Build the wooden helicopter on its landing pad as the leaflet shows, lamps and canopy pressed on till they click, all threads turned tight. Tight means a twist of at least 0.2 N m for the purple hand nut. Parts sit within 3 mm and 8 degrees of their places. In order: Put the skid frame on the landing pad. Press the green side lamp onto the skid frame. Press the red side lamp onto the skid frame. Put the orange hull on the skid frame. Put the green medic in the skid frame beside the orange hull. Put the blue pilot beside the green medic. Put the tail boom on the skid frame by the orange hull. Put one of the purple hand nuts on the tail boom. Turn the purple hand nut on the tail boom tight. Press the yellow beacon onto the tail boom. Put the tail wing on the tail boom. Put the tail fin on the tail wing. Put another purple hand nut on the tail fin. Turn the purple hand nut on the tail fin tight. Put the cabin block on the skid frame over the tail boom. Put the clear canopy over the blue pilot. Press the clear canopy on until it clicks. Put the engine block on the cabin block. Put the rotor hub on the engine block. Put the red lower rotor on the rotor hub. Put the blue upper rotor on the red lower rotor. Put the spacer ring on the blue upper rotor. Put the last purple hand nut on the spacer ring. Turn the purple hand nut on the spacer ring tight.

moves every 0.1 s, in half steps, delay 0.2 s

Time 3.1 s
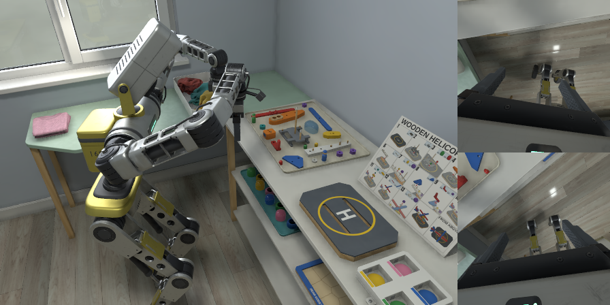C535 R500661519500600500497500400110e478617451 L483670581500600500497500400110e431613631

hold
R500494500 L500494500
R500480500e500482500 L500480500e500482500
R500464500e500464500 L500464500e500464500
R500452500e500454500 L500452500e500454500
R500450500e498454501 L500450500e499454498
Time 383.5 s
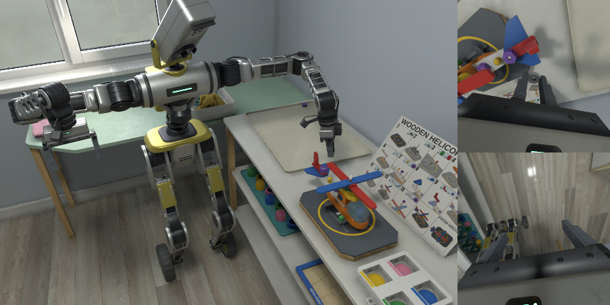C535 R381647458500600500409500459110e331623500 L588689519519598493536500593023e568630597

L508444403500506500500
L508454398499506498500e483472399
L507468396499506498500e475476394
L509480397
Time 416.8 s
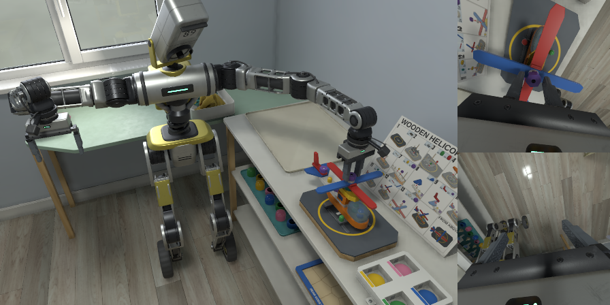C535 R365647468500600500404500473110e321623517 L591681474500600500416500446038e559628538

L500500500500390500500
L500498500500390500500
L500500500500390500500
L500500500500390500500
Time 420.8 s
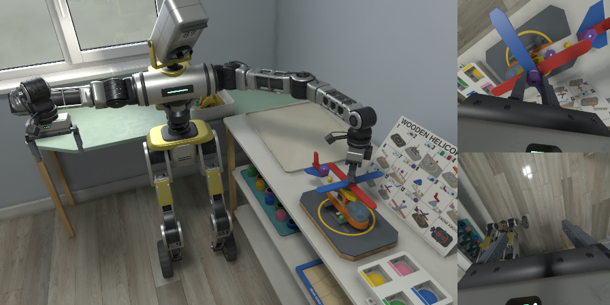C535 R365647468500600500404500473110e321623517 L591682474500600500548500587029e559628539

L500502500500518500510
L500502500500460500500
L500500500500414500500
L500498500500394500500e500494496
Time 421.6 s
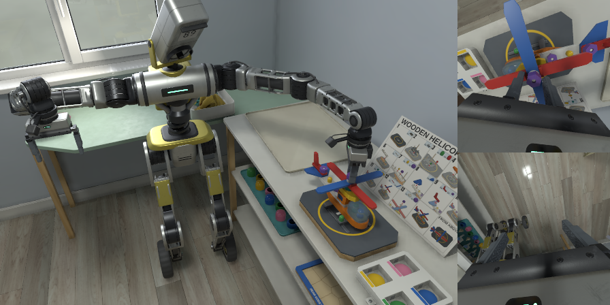C535 R365647468500600500404500473110e321623517 L591682474500600500508500600039e559629539

L500500500500390500500e499492498
L500500500500390500500
L500498500500390500500
L500500500500390500500
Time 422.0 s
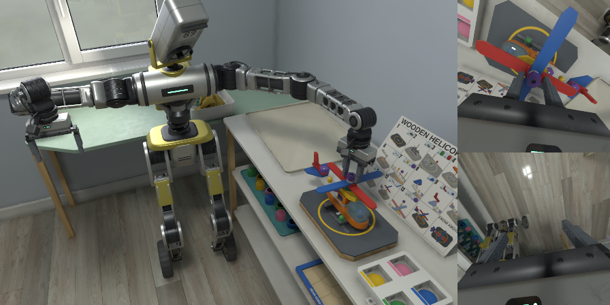C535 R365647468500600500404500473110e321623517 L591682474500600500434500575039e559629539

L500500500500388500500
L500500500500390500500
L500500500500390500500
L500502500500390500500e499494498
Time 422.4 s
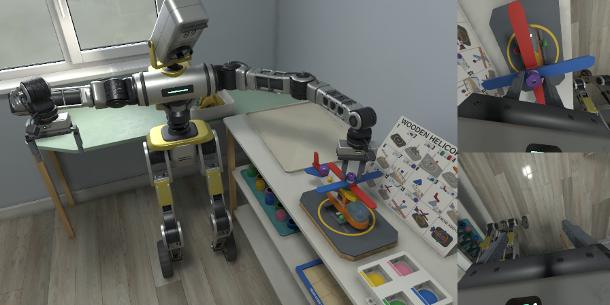C535 R365647468500600500404500473110e321623517 L591682474500600500400500504039e559629539

L500500500500390500500
L500498500500390500500
L500500500500390500500
L500502500500390500500
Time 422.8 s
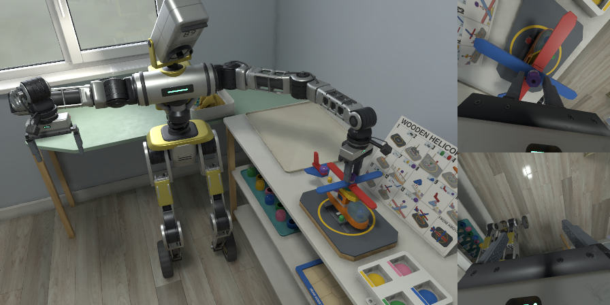C535 R365647468500600500404500473110e321623517 L591682474500600500428500431039e559628539

L500500500500390500500e498496501
L500500500500390500500
L500498500500390500500
L501500502500390500500
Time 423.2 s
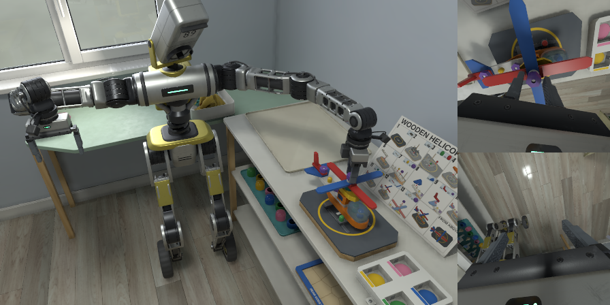C535 R365647468500600500404500473110e321623517 L591682474500600500500500400039e559628538

L501500502499390498500
L500500500499390498500e502492504
L500500500500396500500
L499500498500434500500
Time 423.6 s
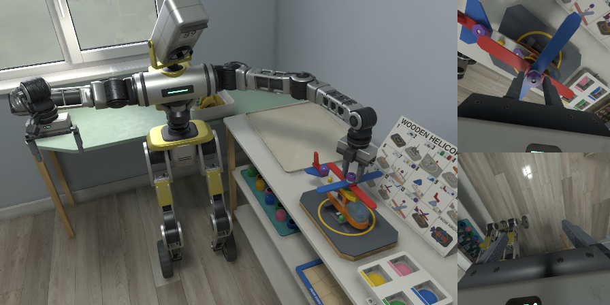C535 R365647468500600500404500473110e321623517 L591682474500600500572500430039e559629539

L499502498500476500500
L500500500
hold
hold
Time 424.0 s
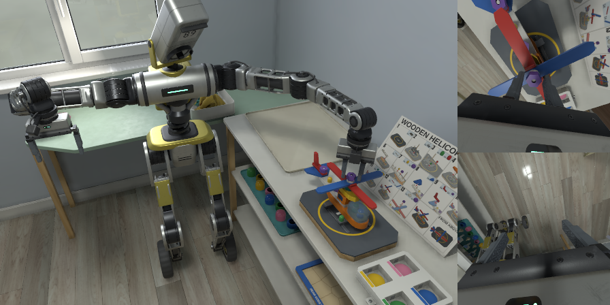C535 R365647468500600500404500473110e321623517 L591682474500600500593500464039e559628538

L500500500500544500483
L500500500500588500500
L500500500500608500500
L500500500500610500500
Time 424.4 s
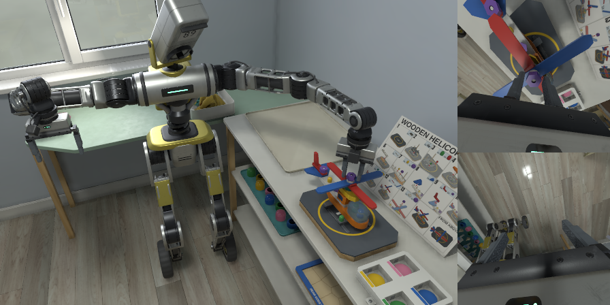C535 R365647468500600500404500473110e321623517 L591682474500600500583500445027e559628539

L500500500500612500500
L500500500500610500500e501498497
L500500500501610502490
L500500500500610500500
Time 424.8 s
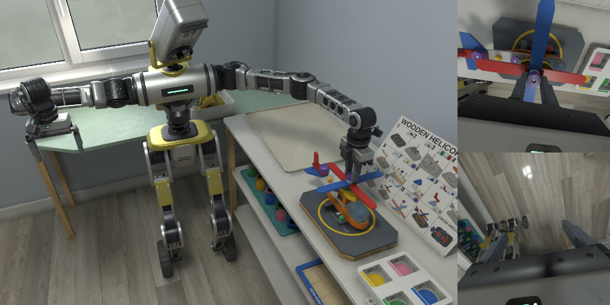C535 R365647468500600500404500473110e321623517 L591682474500600500518500402027e559629539

L500500500500610500500
L500500500500610500500e500496496
L500500500500610500500
L500500500500612500493
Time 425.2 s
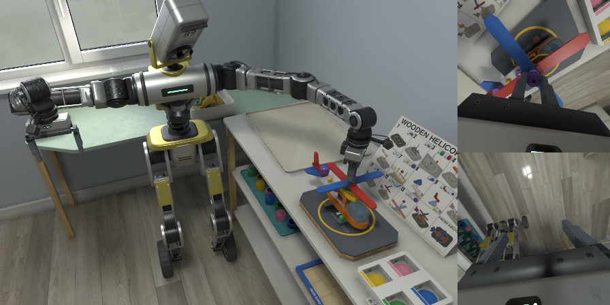C535 R365647468500600500404500473110e321623517 L591682474500600500442500419027e559629539

L500500500500612500500
L500500500500610500500
L500500500500610500504e499494498
L500500500500610500500
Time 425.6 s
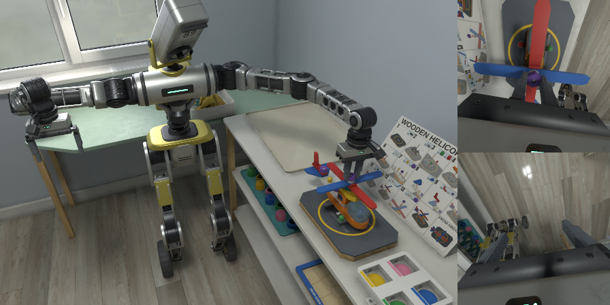C535 R365647468500600500404500473110e321623517 L591682474500600500401500486026e559629539

L500500500500610500500
L500500500500610500500
L500502500500610500500
L500502500500610500500
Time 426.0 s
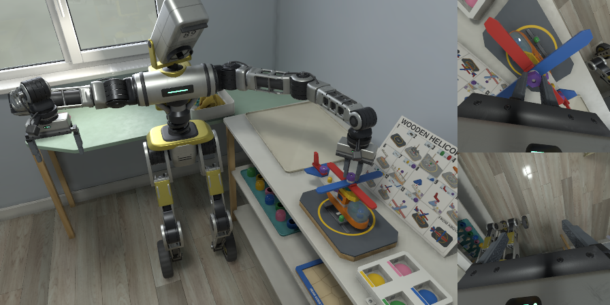C535 R365647468500600500404500473110e321623517 L591682474500600500421500562026e559629539

L500502500500610500500e500496500
L500502500500610500500
L500502500500610500500
L500502500500610500500
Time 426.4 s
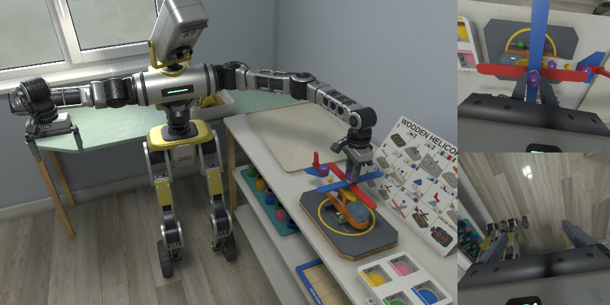C535 R365647468500600500404500473110e321623517 L591682474500600500490500599026e559629539

L500502500500612500500
L500502500500604500500
L500502500500566500500
L500502500500518500512
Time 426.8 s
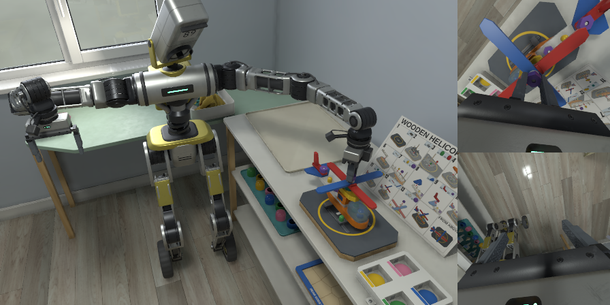C535 R365647468500600500404500473110e321623517 L591682474500600500565500576026e559629539

L500500500500460500500e500492496
L500500500500414500500
L499498498500392500500
L500500500500390500500
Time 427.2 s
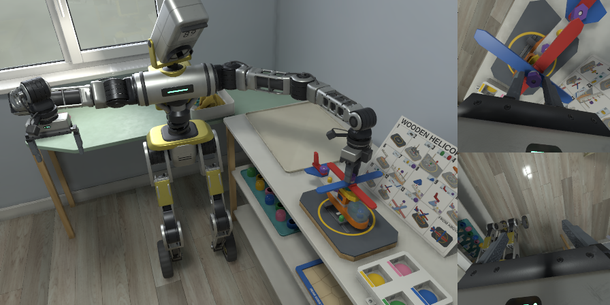C535 R365647468500600500404500473110e321623517 L591682474500600500563500577038e559629539

L500500500500390500500
L500500500500390500500e499496503
L500500500500390500500
L500500500500390500500
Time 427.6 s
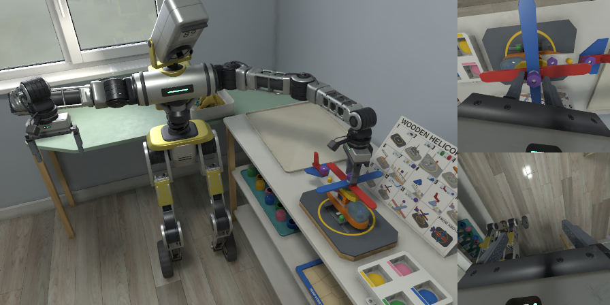C535 R365647468500600500404500473110e321623517 L591682474500600500488500599038e559629539

L500500500500390500500
L500500500500390500500e499496503
L500500500500390500500
L500500500500390500500
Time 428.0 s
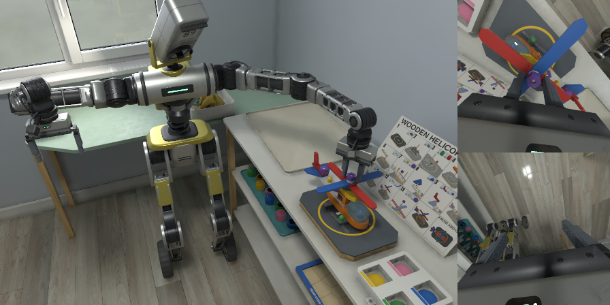C535 R365647468500600500404500473110e321623517 L591682474500600500420500560038e559629539

L500500500500390500500
L500500500500390500500
L500500500500390500500e498492501
L500500500500390500500
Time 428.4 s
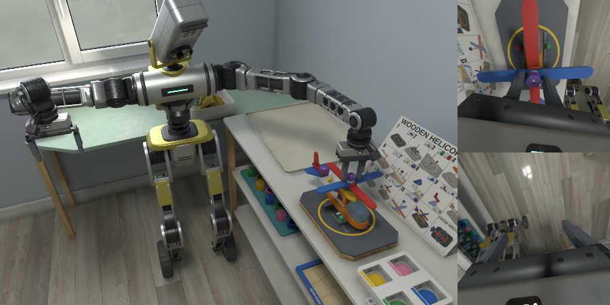C535 R365647468500600500404500473110e321623517 L591682474500600500401500484038e559629539

L500498500500390500500
L500500500500390500500
L500500500500390500500
L500500500500390500500
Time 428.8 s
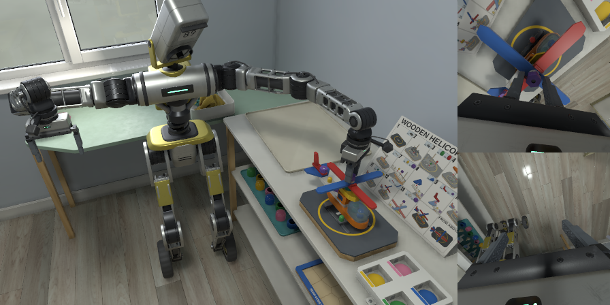C535 R365647468500600500404500473110e321623517 L591682474500600500443500418038e559628539

L500502500500390500500e499498503
L500502500500390500500
L500500500500390500500
L500500500500390500500
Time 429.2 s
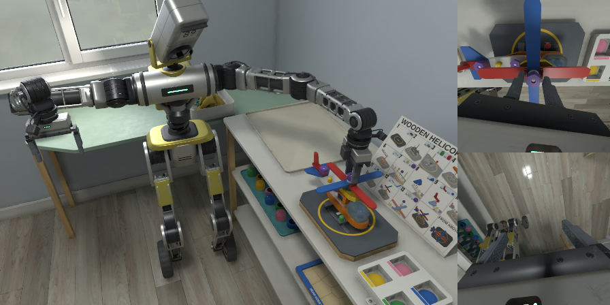C535 R365647468500600500404500473110e321623517 L591682474500600500520500402038e559629538

L500500500500390500500e499494503
L501500502500396500500
L500498500500434500500
L500500500500482500484
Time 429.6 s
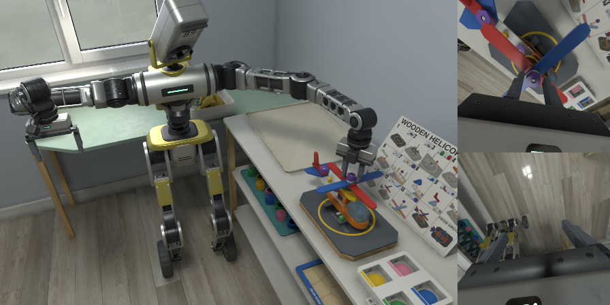C535 R365647468500600500404500473110e321623517 L591682474500600500584500446038e559628538

L500500500500540500500
L500500500500584500500
L500500500500604500493
L500500500500608500493
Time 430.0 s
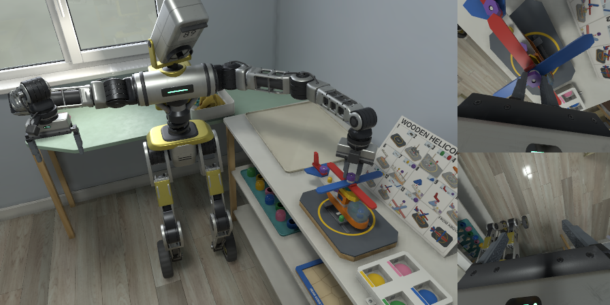C535 R365647468500600500404500473110e321623517 L591682474500600500583500445026e559628538

L500500500500608500500e500494500
L500500500500608500500
L500500500500608500500
L500500500500610500500
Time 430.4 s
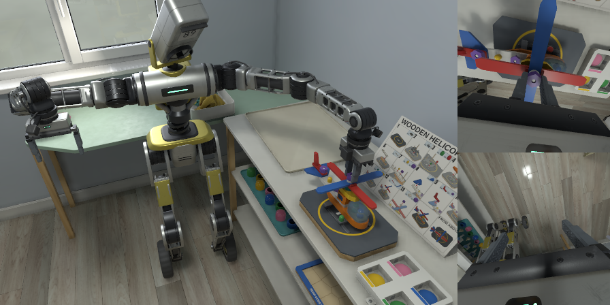C535 R365647468500600500404500473110e321623517 L591682474500600500520500402026e559628538

L500500500500610500500
L500500500500608500500
L500500500500608500500
L500500500500608500500e501496497
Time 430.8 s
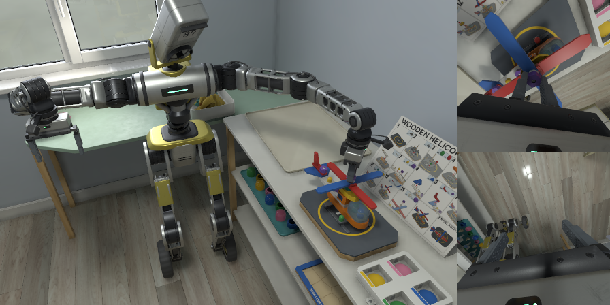C535 R365647468500600500404500473110e321623517 L591682474500600500444500417026e559629539

L500500500501608502500
L500500500500608500500
L500500500500608500500
L500500500501608502500
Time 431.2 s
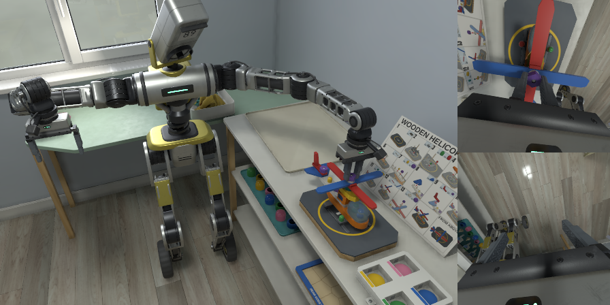C535 R365647468500600500404500473110e321623517 L591682474500600500402500481026e559629539

L500500500500608500500e500494496
L500500500500602500500
L500500500500564500500
L500500500502524499500
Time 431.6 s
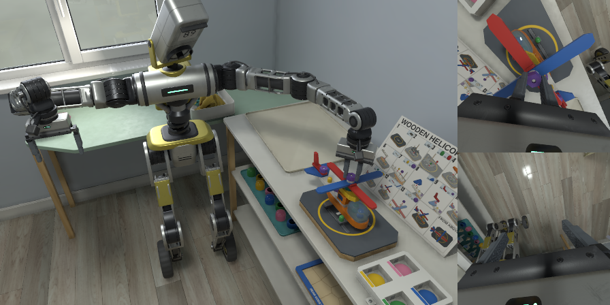C535 R365647468500600500404500473110e321623517 L591682474500600499417500556026e559629539

hold
hold
L500500500500516500490
L500500500500532500500
